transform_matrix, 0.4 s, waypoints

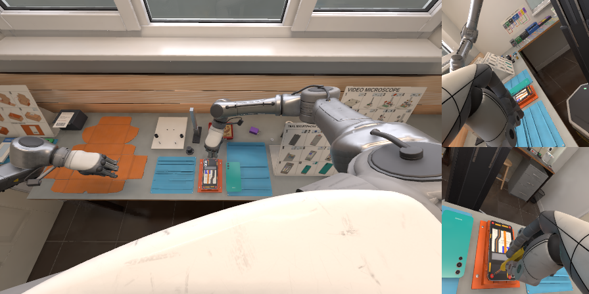R 485 -113 121, -1 2 -100, -71 70 2, 4, tips 17 42 133, 25 61 135, 7 62 134, -11 36 73. L 452 302 240, -9 -28 -95, 30 91 -30, 0, tips 23 -48 87, 19 -50 134, 6 -47 80, -11 -44 71. Base. Head -18 60. Camera 120 -20 835, 47 -16 -87, -31 -95 0
right matrix: -0.700 -0.714 -0.013 0.485 -0.715 0.699 0.020 -0.113 -0.005 0.023 -1.000 0.121; gripper: 0.004; thumb: 0.017 0.042 0.133; index: 0.025 0.061 0.135; middle: 0.007 0.062 0.134; ring: -0.011 0.036 0.073
left matrix: -0.950 0.297 -0.092 0.452 0.311 0.907 -0.284 0.302 -0.002 -0.299 -0.954 0.240; gripper: 0.000; thumb: 0.023 -0.048 0.087; index: 0.019 -0.050 0.134; middle: 0.006 -0.047 0.080; ring: -0.011 -0.044 0.071
base: 0.000 0.000 0.000
head: -0.315 1.046

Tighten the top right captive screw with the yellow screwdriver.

right matrix: 0.107 -0.994 -0.028 0.484 -0.994 -0.106 -0.014 -0.112 0.010 0.029 -1.000 0.123; gripper: 0.000; thumb: 0.021 0.061 0.125; index: 0.024 0.052 0.131; middle: 0.006 0.053 0.130
left matrix: -0.950 0.297 -0.091 0.452 0.311 0.906 -0.286 0.302 -0.002 -0.300 -0.954 0.240; index: 0.018 -0.051 0.134
head: -0.313 1.046
